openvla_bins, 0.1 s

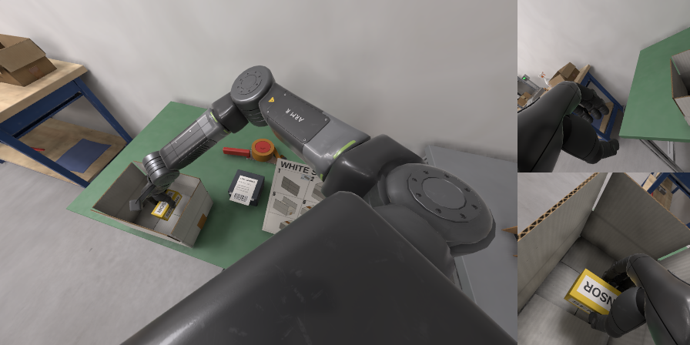R -331 113 615, 13 65 75, -96 -12 27, 40, tips 15 19 124, 20 74 125, 4 74 125, -12 73 122, -28 72 109. L -586 136 315, -9 24 97, 22 95 -22, 40, tips 15 -20 125, 21 -74 125, 4 -75 125, -12 -74 121, -27 -77 109. Base. Head -34 57. Camera 675, 0 -55 -84

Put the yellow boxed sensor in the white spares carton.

128 135 138 128 128 128 68 128 128 128 128 128 128 128 128 128 128 128 128 128 128 128 128 128 128 128 128 128 105 128 128 128 128 128 128 128 128 128 128 128 128 128 128 128 128 128 128 128 128
